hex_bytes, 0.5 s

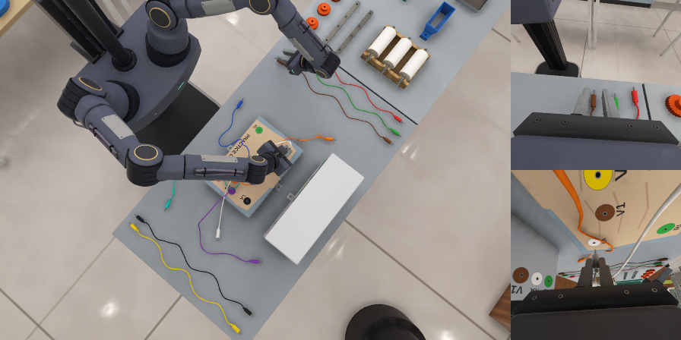R 102 1178 251, 49 76 43, -65 -1 76, 11. L 98 1209 622, -59 64 48, 63 0 78, 22. Base. Camera 2131, -1 99 15, 100 1 0

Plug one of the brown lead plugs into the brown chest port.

8177FB7F9800800800FFF8007E77FD800800800CD1800800800
